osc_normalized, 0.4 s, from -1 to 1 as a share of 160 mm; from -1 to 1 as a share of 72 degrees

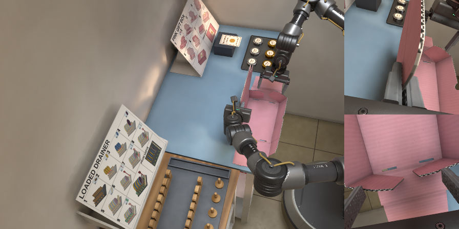R 473 -200 943, 12 17 -98, 99 -1 12, 110. L 584 4 1057, -1 -87 -50, -100 2 -1, 3. Base. Camera 440 916 2382, 27 -49 -83, -94 -30 -13

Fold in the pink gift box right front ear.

[0.090, -0.003, -0.057, -0.001, 0.033, 0.000, -1.00, 0.077, 0.000, -0.004, 0.001, 0.047, 0.000, 0.99, 0.000, 0.000, 0.000]
